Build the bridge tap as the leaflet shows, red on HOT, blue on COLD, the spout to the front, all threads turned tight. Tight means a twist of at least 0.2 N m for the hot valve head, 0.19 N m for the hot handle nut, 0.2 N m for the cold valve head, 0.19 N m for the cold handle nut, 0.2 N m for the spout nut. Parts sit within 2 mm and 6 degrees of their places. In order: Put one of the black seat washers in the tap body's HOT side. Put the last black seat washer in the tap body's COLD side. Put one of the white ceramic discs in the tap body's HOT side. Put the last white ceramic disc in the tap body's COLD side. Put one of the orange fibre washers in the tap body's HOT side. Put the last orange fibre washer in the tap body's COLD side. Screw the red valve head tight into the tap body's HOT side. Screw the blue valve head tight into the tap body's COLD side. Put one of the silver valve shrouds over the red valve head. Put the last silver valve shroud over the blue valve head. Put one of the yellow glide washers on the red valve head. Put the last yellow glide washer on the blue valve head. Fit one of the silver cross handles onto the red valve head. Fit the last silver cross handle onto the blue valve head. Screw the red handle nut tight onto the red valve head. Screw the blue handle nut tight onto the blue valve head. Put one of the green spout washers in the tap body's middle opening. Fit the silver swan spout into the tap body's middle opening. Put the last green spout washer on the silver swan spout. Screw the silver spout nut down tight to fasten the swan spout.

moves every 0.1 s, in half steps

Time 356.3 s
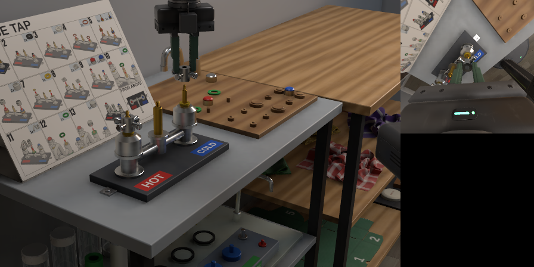C524 R490594545500600500597499523023e570489531

hold
hold
hold
hold
R503498501
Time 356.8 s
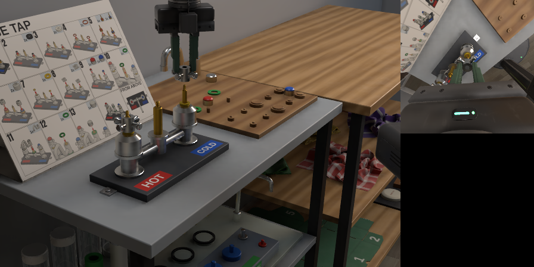C524 R491594545500600500597500523023e570489531

R503498503
hold
hold
hold
R502502499500498500500
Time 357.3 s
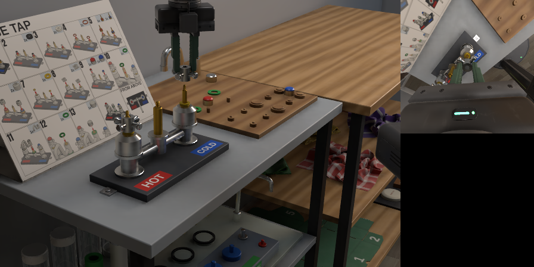C524 R491594545500600500597500523023e570489531

R502508499
R503520501498498501500
R503530501
R503536501
R502536499
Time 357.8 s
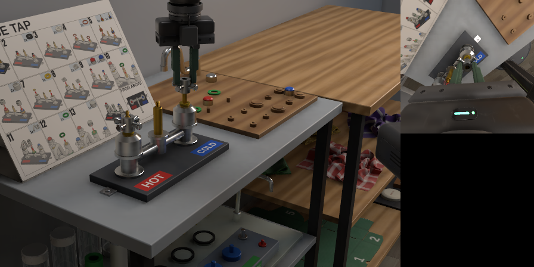C524 R491600546500600499597500524023e567491532

R502532499
R502524499501500502510
R503512501
hold
hold
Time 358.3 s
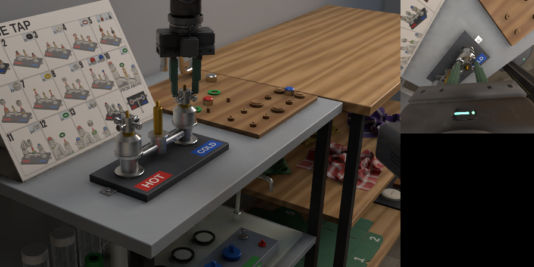C524 R491606546499600500597501524033e565493531

hold
hold
R503480501500492500500
R503460503500478500500
R505452515500446500500
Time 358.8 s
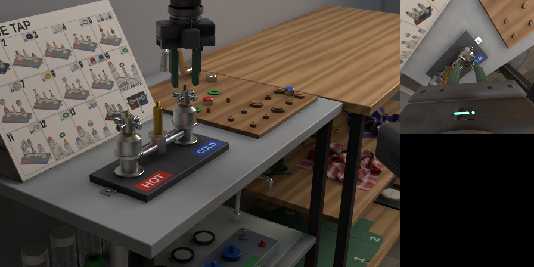C524 R491600546500600500593500537033e567492532

R507458529500414500500
R513476548500398500500
R516498564500392500500
R518516572502388499500
R519528574502388499503
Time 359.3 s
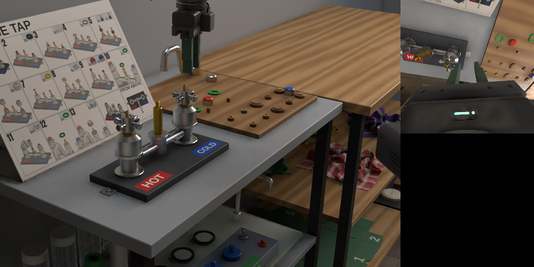C524 R494599561500600500521500598033e570490538

R518536572500390500500
R518540570500390500500
R518540570500388500500
R520540569500388500500
R518540570501388502500
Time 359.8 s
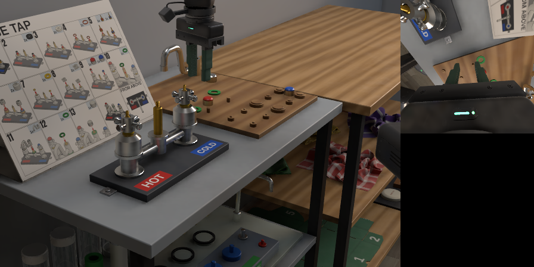C524 R499610581500600499426501567036e565494548

R519540567503388501500
R517542568503388501500
R516542566500388500500
R515540562500390500500
R515538556501392502500
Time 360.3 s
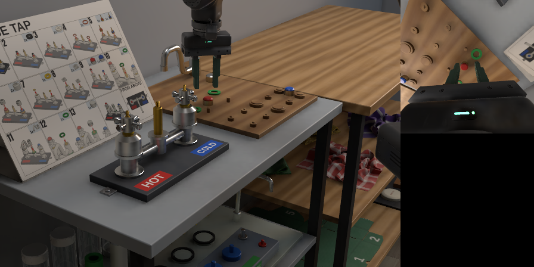C524 R503622599500600500405500470036e561501559

R513532540501410502500
R510524524502436499500
R505512511502466499500
R503504503500488500500
R502498499
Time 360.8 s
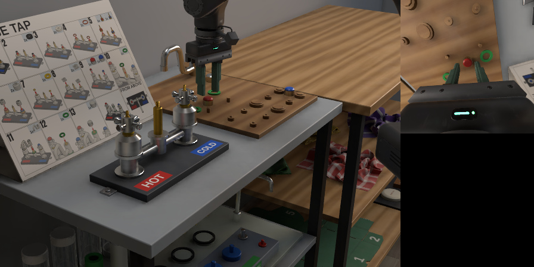C524 R504626604501600500425500434036e559505564

hold
hold
hold
R501496497
R501496496
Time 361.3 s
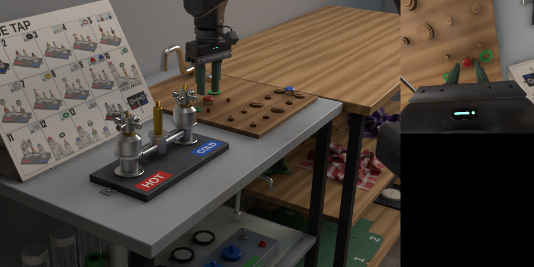C524 R504626604500600500424500435036e559505563

hold
hold
hold
R502514499
R504528499
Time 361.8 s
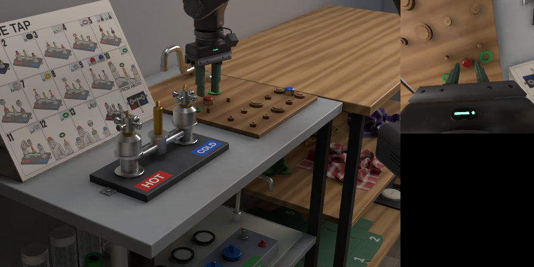C524 R504627604500600500424500435036e558505564

R504530499
R504522499501500502500
R502516499
R502510499
hold
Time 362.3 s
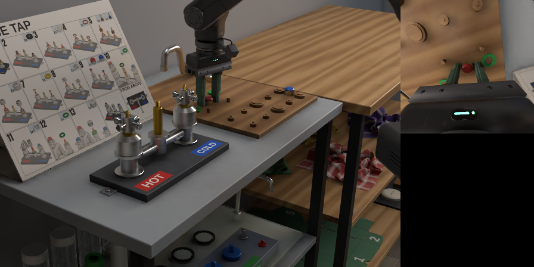C524 R504634604500600500424500435036e556508565

hold
R502498499500500500464
hold
hold
hold
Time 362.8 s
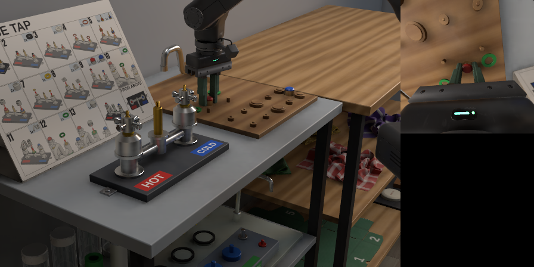C524 R504634604500600500424500435024e556508565

hold
hold
hold
hold
R501490497
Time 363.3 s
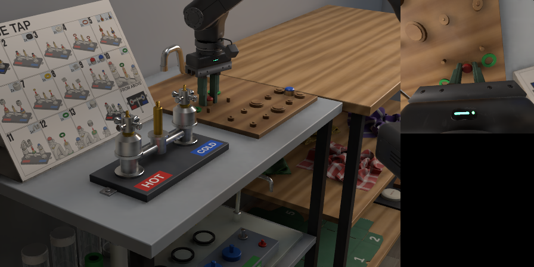C524 R504633604500600500424500435024e556508565

R501480497
R501462496500496500500
R498446488500490500500
R490428468500482500500
R481418447500478500500
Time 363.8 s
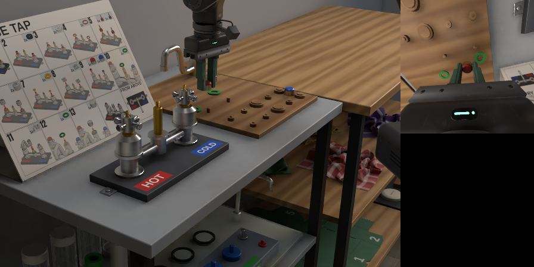C524 R503622600500600500429500429024e560502561

R474424431500476500500
R468438418500474500500
R466450410500474500500
R464458406500476500500
R464466404498476501500
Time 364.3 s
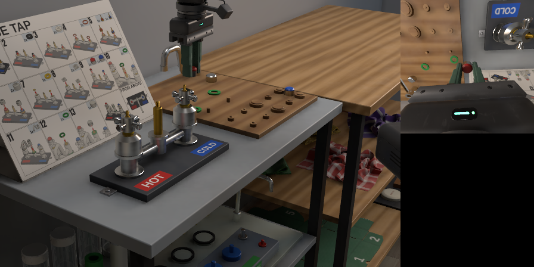C524 R493605576500600501450501413024e564495547

R461470403498476501500
R461474403500476500500
R463478401500474500500
R461478401498474501500
R461478403498476501500
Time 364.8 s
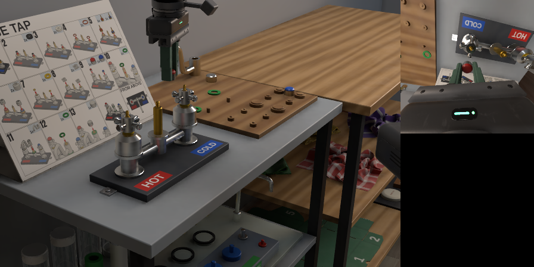C524 R483600551500600500470500405024e562496534

R461480403500476500500
R463482401500476500500
R463484401498476501500
R461484403498474501500
R461490403500476500500
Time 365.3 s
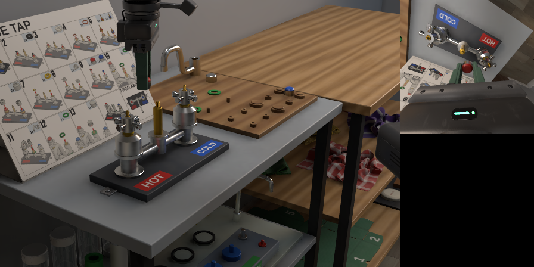C524 R471595521500600500495500400024e557501521

R463498407501478502500
R474512431499484503500
R486520461498490501500
R493514485
hold
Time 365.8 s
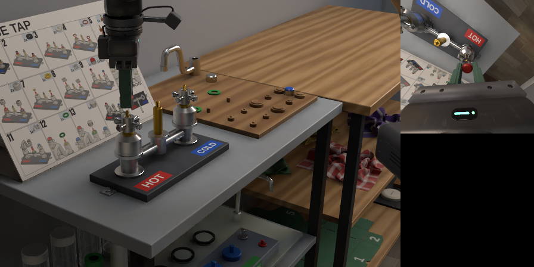C524 R465598508500600500506500400024e553507513

R503498501
hold
hold
hold
R501498504
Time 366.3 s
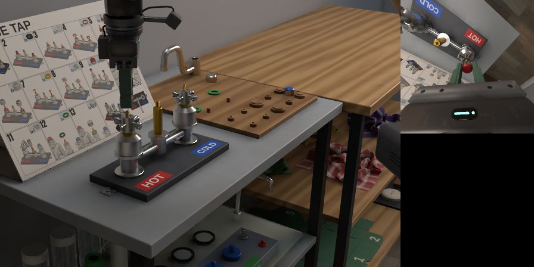C524 R465598508500600500506500400024e553507513

R501500504
hold
hold
hold
R503502501
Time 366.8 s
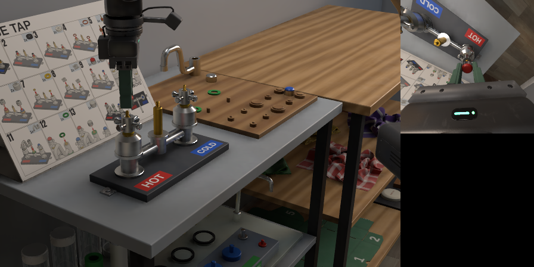C524 R465598508500600500506500400024e553507513

R503506503
R503510501
R503514501
R503516501
R501512502500508500500
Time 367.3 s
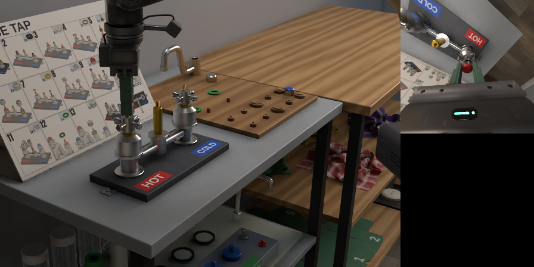C524 R465602508500600500505500400024e552508513

R501506502500546500500
R503502501500588500500
R503500501500608500500
R503500503500612500500
R503500503500612500500
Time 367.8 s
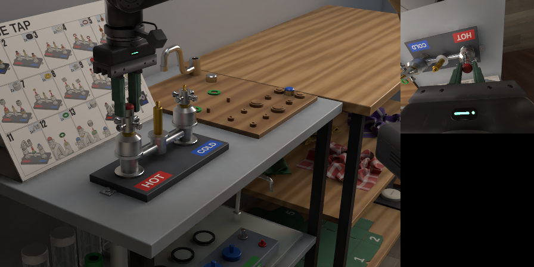C524 R465603508500600500427500431024e552509513

R503500503500612500500
R503500503500612500500
R503500503500612500500
R503500503500612500500
R503500503500612500500
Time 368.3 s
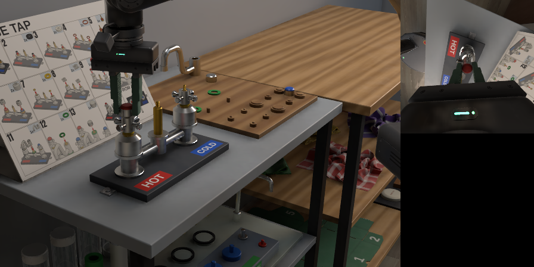C524 R465603508500600500404500529024e552509513

R503500503500612500500
R503500503500612500500
R503500503500612500500
R503500503500612500500
R503500503500612500500
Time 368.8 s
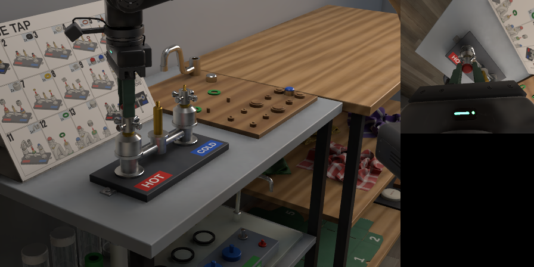C524 R465603508500600500478500598024e551509513

R505500503500612500500
R505500503500612500500
R504500501500612500500
R504500501500612500500
R503500501500612500500
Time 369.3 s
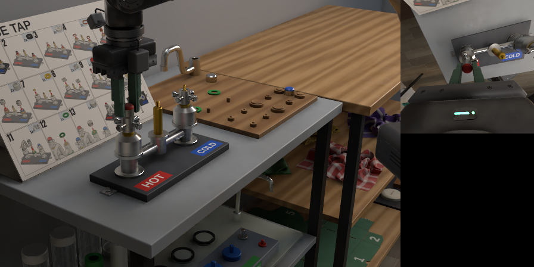C524 R465603508500600500574500567024e552509513

R503500501498612501500
R503500501498612501500
R503500501500610500500
R503500501500610500500
R503500501500612500500
